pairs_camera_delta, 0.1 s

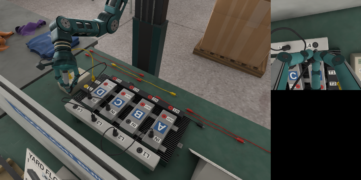R -286 -12 717, -8 86 51, -32 -51 80, 5, tips 0 -16 151, 2 1 150, -13 7 151. Base. Camera 769, 3 -67 -74

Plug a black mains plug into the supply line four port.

position x=-1 y=+18 z=+10 rotation rx=+0.5 ry=+18.4 rz=+0.2 grip=-1 thumb thumb_x=-1 thumb_y=+22 thumb_z=-13 index index_x=-9 index_y=-4 index_z=-5 middle middle_x=+24 middle_y=-21 middle_z=-22 | base forward=+0 left=+0 turn_left=+0.0
